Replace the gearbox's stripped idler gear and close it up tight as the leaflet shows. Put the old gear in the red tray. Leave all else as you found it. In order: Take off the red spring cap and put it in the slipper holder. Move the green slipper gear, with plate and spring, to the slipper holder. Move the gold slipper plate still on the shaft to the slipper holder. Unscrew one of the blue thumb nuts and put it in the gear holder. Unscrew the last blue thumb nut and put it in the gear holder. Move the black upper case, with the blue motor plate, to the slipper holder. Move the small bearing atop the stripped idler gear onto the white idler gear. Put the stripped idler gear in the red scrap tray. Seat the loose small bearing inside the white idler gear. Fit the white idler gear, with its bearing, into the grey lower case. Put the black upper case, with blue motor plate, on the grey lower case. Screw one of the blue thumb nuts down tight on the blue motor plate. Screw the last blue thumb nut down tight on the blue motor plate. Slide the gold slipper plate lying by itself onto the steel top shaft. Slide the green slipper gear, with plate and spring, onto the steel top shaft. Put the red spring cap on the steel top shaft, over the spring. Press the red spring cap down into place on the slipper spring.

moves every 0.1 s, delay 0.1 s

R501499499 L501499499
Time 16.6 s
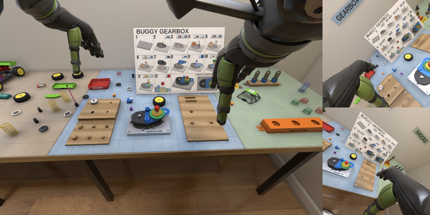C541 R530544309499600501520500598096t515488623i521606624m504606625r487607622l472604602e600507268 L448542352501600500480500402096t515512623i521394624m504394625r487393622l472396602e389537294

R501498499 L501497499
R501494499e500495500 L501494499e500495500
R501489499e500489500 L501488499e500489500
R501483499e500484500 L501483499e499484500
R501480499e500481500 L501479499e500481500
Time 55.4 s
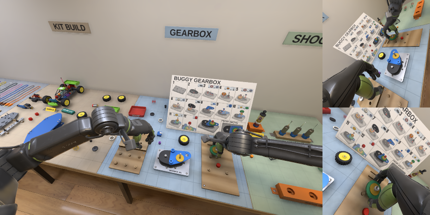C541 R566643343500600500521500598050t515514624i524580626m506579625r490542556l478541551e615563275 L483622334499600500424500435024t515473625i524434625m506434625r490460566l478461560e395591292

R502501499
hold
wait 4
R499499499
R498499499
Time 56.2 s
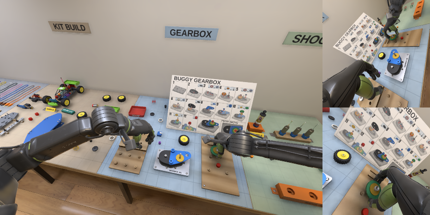C541 R566644343500600500521500598050t515514624i524580626m506579625r490542556l478541551e615564274 L483622334499600500424500435024t515473625i524434625m506434625r490460566l478461560e395591292

hold
hold
hold
R496499497
R492500495
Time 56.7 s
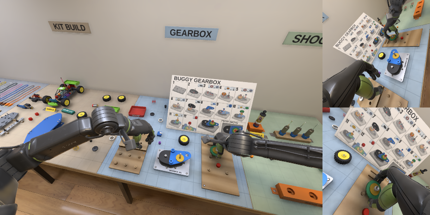C541 R566644343500600500521500598050t515514624i524580626m506579625r490542556l478541551e615564275 L483622334499600500424500435024t515473625i524434625m506434625r490460566l478461560e395591292

R487502492500499500500
R486503491
R490504494e495502505
R495505497
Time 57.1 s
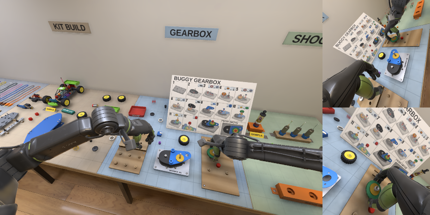C541 R561645340500600500520500598050t515514624i524580626m506579625r490542556l478541551e614565276 L483622334499600500424500435024t515473625i524434625m506434625r490460566l478461560e395591292

hold
hold
R500499499
hold
hold
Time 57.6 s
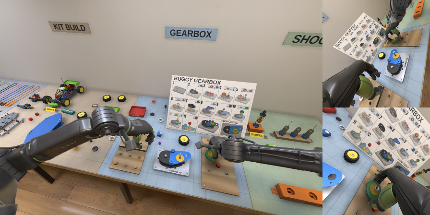C541 R560647340500600500520500598050t515514624i524580626m506579625r490542556l478541551e613566277 L483622334499600500424500435024t515473625i524434625m506434625r490460566l478461560e395591291

R500501499
R500503499
R500503499
R500503499
R500504499
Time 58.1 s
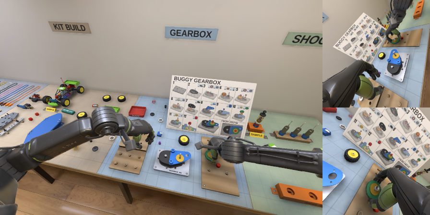C541 R560648340500600500520500598050t515514624i524580626m506579625r490542556l478541551e613567277 L483622334499600500424500435024t515473625i524434625m506434625r490460566l478461560e395591291

R501504499
R500503499
R500499499
hold
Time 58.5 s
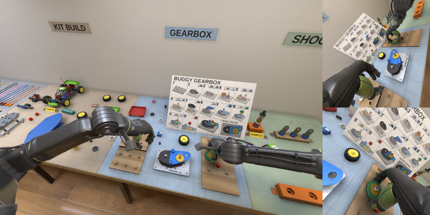C541 R560650340500600500520500598050t515514624i524579626m506579625r490542556l478541551e612568277 L483622334499600500424500435024t515473625i524434625m506434625r490460566l478461560e395592292

hold
hold
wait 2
Rt501507500i500496500m500497500
R500499499t500501500i500499500m500499500
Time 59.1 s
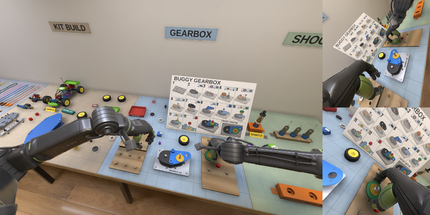C541 R560649340500600500520500598051t515513625i524580626m506579626r490542556l478541551e612568277 L483622334499600500424500435024t515473625i524434625m506434625r490460566l478461560e395591292

Rt500498500i500502500m500502500
Rt500496500i500504500m500504500
Rt500492500i500509500m500509500r500499502l500499501
Rr500499504l500499503
Rt500496500i500504500l501498506
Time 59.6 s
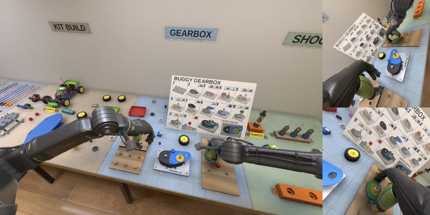C541 R560650340500600500520500598064t515507625i524586626m506586626r490542557l478541551e612568277 L483622334499600500424500435024t515473625i524434625m506434625r490460566l478461560e395591291

Rr500499506
Rr500499505l500500502
Rr500499505l500500502
Rr500500502
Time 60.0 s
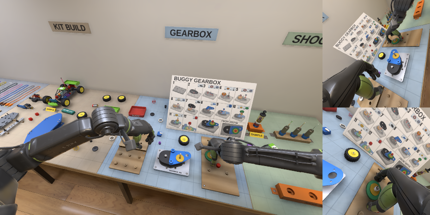C541 R560650340500600500520500598068t515505625i524589626m506589626r490540564l478540557e612568277 L483622334499600500424500435024t515473625i524434625m506434625r490460566l478461560e395591292

Rr500500502
Rr500500501l500500502
R500496499
R501490499
R500481499
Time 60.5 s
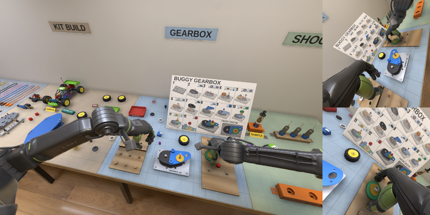C541 R560649340500600500520500598068t515505625i524589626m506589626r490540566l478539559e612568277 L483622334499600500424500435024t515473625i524434625m506434625r490460566l478461560e395591291

R499472499l501500500
R494469498501500500500
R484472496e496487506
R472476493502500500500e487490514
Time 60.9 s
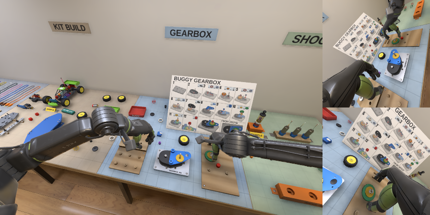C541 R558638339500600501520499598068t515505625i524588626m506589626r490540566l479539559e614563276 L483622334499600500424500435024t515473625i524434625m506434625r490460566l478461560e395591292

R462477492503500500500e481493519
R459479491e477496521
R464482492502500499500e477495520
R473487494
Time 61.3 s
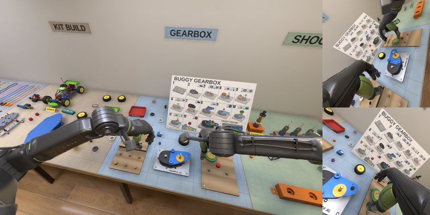C541 R542629336500600504520496598068t515505625i524588626m506589626r490540566l479539559e608559283 L483622334499600500424500435024t515473625i524434625m506434625r490460566l478461560e395592291

R483491495501500500500
R492494497
hold
R500499499
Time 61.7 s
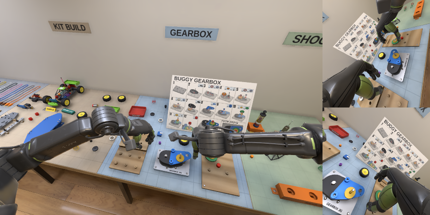C541 R536625335501600505520495598068t515505625i524588626m506589626r490540566l479539559e602558287 L483622334500600500424500435024t515473625i524434625m506434625r490460566l478461560e396591292

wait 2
Rm500499500
Rt500497500i498505500m499490498
Rt500491500i495511500m499469483
Rt500486499i493514498m499461464
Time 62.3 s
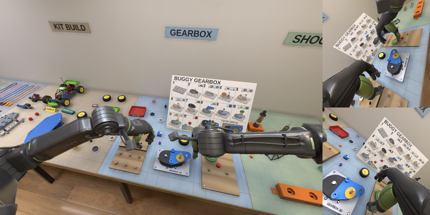C541 R536625335501600505520495598068t515504625i523590626m506586625r490540566l479539559e602558287 L483622334500600500424500435024t515473625i524434625m506434625r490460566l478461560e396591292

Rt501487498i494511497m501470455
Ri498506498m501487469
Ri498503499
Rt500498500m500499496
